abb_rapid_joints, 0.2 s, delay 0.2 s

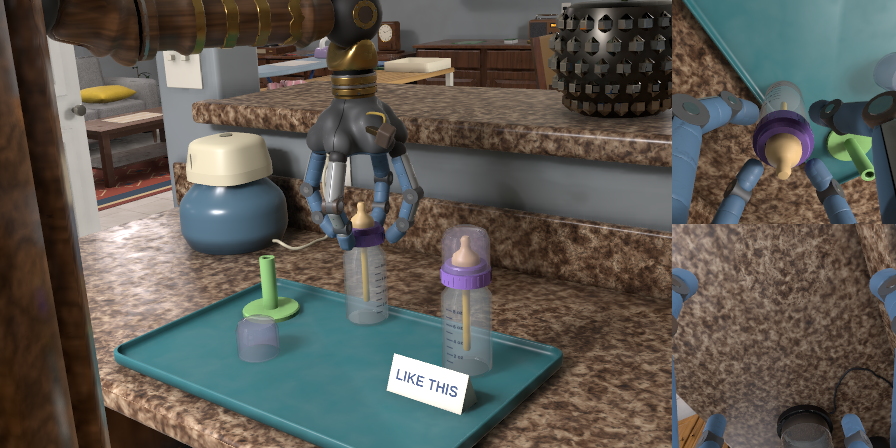R joints 82 50 -74 84 48 -98 85, 579 -670 264, 0 0 -100, -5 -100 0, 195, tips 0 -110 179, 109 0 179, 0 109 179, -109 0 179. L joints 4 41 -56 62 33 -88 34, 715 -37 141, -1 -1 -100, -99 15 1, 70, tips 0 45 179, 44 -1 179, 0 -45 179, -44 0 179. Torso joints 732. Camera -291 -366 468, 90 33 -29, 33 -94 -6
T_ROB_R: MoveAbsJ [82.1,50.2,-73.6,83.8,48.2,-98.1,85.2], vmax, fine, tool0;
T_ROB_R: g_MoveTo 195.4;
T_ROB_R: Set_thumb [0.0,-109.6,178.9];
T_ROB_R: Set_index [109.4,0.0,179.0];
T_ROB_R: Set_middle [0.0,109.4,179.0];
T_ROB_R: Set_ring [-109.4,0.0,179.0];
T_ROB_L: MoveAbsJ [4.2,41.0,-55.6,61.9,33.2,-88.1,34.1], vmax, fine, tool0;
T_ROB_L: g_MoveTo 70.2;
T_ROB_L: Set_thumb [0.0,45.1,179.0];
T_ROB_L: Set_index [44.5,-0.6,178.9];
T_ROB_L: Set_middle [-0.4,-44.8,179.1];
T_ROB_L: Set_ring [-44.4,0.1,178.7];
Set_torso [732.1];

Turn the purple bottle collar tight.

T_ROB_R: MoveAbsJ [82.1,50.1,-73.7,83.6,48.1,-98.0,85.1], vmax, fine, tool0;
T_ROB_L: MoveAbsJ [0.7,38.6,-47.4,61.5,27.5,-89.8,72.6], vmax, fine, tool0;
T_ROB_L: Set_thumb [0.0,45.2,179.0];
T_ROB_L: Set_index [44.3,-0.5,179.0];
T_ROB_L: Set_middle [-0.3,-44.2,179.2];
T_ROB_L: Set_ring [-45.1,-0.1,178.5];
Set_torso [733.5];
